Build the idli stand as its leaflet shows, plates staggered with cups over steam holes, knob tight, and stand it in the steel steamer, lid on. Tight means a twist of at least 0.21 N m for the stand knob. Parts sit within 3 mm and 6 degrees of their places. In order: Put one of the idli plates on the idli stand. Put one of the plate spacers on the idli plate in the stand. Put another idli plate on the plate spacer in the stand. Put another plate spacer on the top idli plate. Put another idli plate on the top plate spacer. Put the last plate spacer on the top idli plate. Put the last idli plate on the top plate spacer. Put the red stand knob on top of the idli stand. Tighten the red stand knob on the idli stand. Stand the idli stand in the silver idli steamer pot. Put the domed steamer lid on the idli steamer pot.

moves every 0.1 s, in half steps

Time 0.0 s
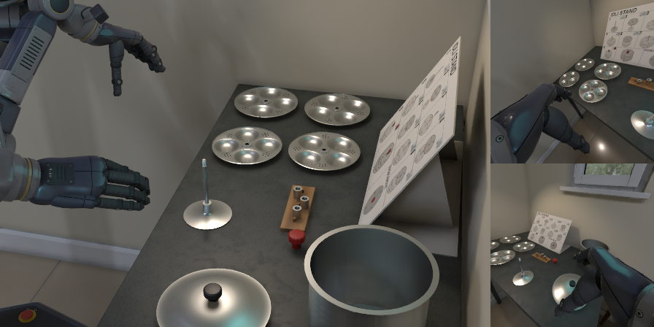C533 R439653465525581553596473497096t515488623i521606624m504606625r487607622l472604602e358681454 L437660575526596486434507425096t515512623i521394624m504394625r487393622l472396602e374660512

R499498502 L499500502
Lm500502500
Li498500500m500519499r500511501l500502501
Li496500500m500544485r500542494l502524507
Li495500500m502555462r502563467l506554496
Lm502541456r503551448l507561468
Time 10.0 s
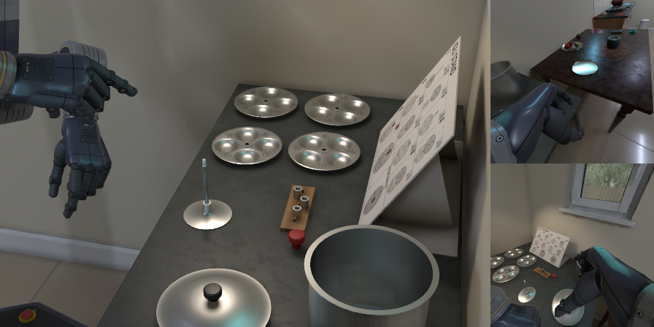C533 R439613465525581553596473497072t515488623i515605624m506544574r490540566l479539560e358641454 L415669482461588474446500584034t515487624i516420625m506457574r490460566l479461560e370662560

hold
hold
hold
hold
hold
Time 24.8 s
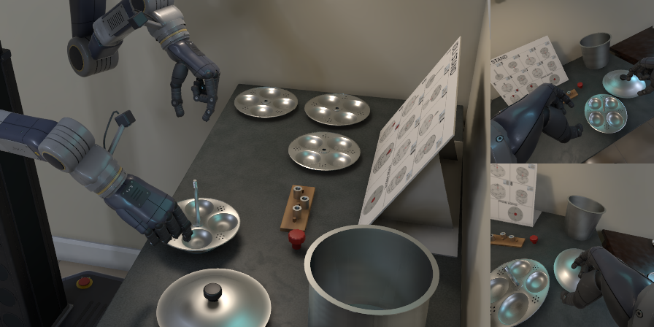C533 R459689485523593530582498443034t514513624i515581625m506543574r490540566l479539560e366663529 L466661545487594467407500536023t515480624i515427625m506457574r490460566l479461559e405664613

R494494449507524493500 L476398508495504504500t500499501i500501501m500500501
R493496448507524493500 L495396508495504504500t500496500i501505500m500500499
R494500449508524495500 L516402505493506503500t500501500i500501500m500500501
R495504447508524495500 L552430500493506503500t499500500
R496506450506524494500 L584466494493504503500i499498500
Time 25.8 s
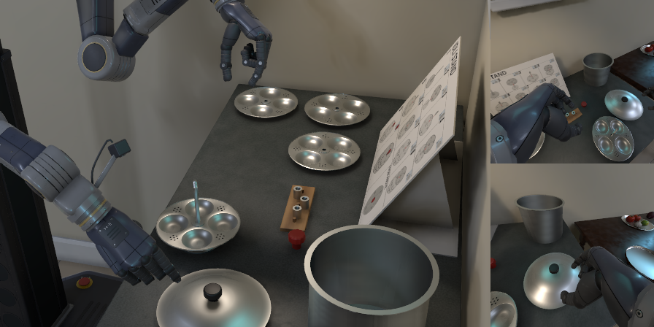C533 R458690465541586529558500419034t514513624i515581625m506543574r490540566l479539560e369664527 L492647542478588458410499544021t515478624i515428625m506457574r490460566l479461559e421650579

L556590490494502501500e503514521
L553594491494502501500e505510518
L552596493493502500500e510506514
L550596492493502500500
L550594489494502501500
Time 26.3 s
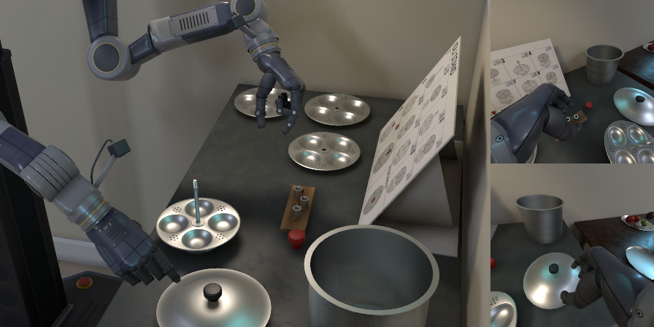C533 R458690465541587529558500419034t514513624i515581625m506543574r490540566l479539560e369664527 L507671539475585454412500548021t515478624i515428625m506457574r490460566l479461559e425652582

L551594490494500501500
L549596491494500501500
L544598487494502501500
L535594482
L515574481498500499500
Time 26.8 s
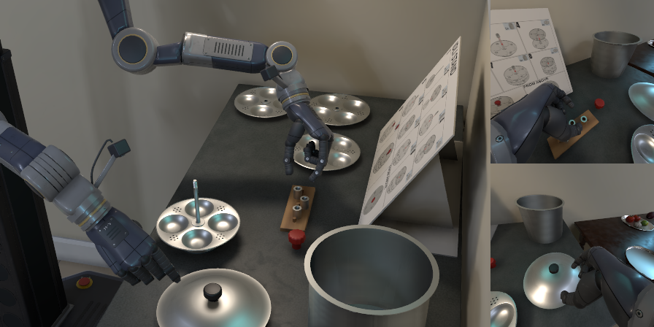C533 R458690465541587529558500419034t514513624i515581625m506543574r490540566l479539560e369664527 L519694536471582451413500550021t515478624i515428625m506457574r490460566l479461559e437648584

L496550481
L490526486
hold
hold
hold
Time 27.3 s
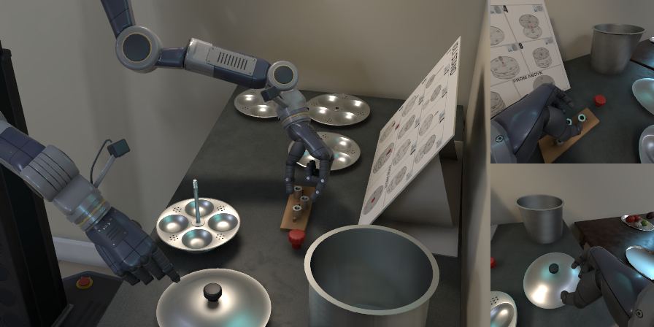C533 R457690465541587529558500419034t514513624i515581625m506543574r490540566l479539560e369664527 L520704532472582450413501550021t515478624i515428625m506457574r490460566l479461559e437648584

hold
hold
R501500503 L498500503
hold
hold
R499498502
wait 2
L494512494t500499500i500501500
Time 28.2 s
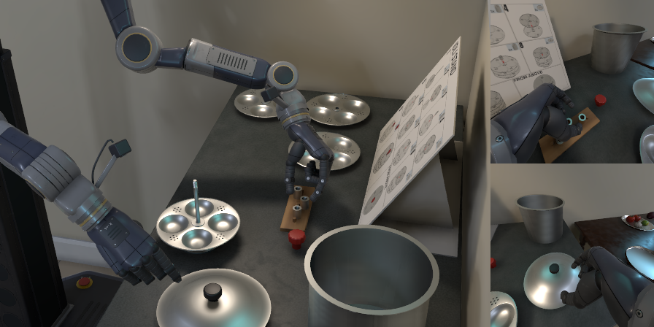C533 R458691465541587529558500419034t514513624i515581625m506543574r490540566l479539560e369664527 L520704532472582450413500550021t515478624i515428625m506457574r490460566l479461559e437648584

L490526486499500502500
L488530485t501495499i501505499m500500499
L490526486t500499500i500501500m500499500
L492516490t500496499i500504499m500500499
Lt500501500i499499500m500500501
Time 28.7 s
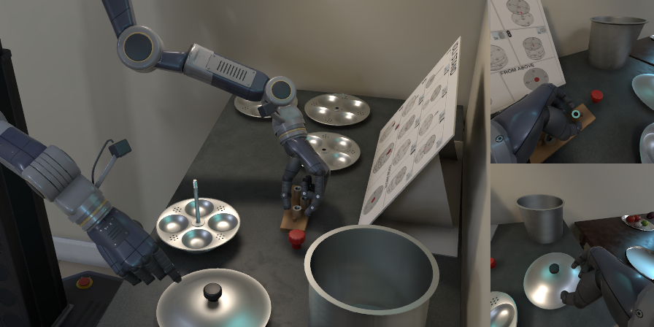C533 R458691465541587529558500419034t514513624i515581625m506543574r490540566l479539560e369664527 L517711528471582450413500550017t515475624i515430625m506456574r490460566l479461559e438648584

hold
Lt500498501i500502501
hold
Lt500496500i500504500
Lt500495500i500506500
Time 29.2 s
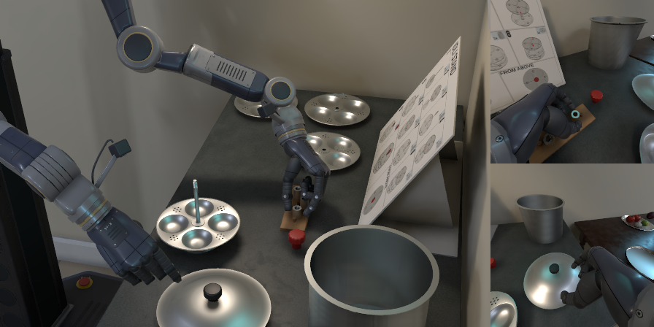C533 R458691465541587529558500419034t514513624i515581625m506543574r490540566l479539560e369664527 L517711528471582450413500550012t515472624i515433626m506457575r490460566l479461559e438648584

Lt500495500i500506500
Lt500496500i500505500
Lt500495500i501506500
Lt500495500i501506500
Lt500497499i500504499m500500499
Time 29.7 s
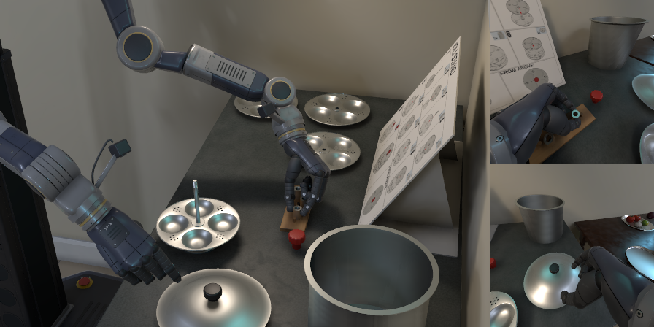C533 R458691465541587529558500419034t514513624i515581625m506543574r490540566l479539560e369664527 L517711528471582450413500550005t515468625i516439627m506457575r490460566l479461559e438648584

Lt501493497i501507497m500500498r500500498l500500499
Lt501489496i502511496m500500497r500500497l500500497
Lt501488496i502511496m500500497
Li502511496m500500497r500500497l501500497
L499486502m500500497r500500497
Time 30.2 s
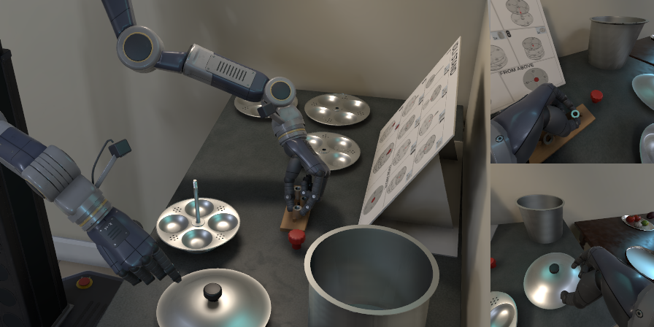C533 R458691465541587529558500419034t514513624i515581625m506543574r490540566l479539560e369664527 L517711528471582450413500550004t515467624i516440625m506456571r490460563l479461556e438648584

L493470503m500500497l501499498e488500490
L471458505m500500497r500500497l500500498
L442454509
L417450511m500500497r500499497l500500498
L404450513
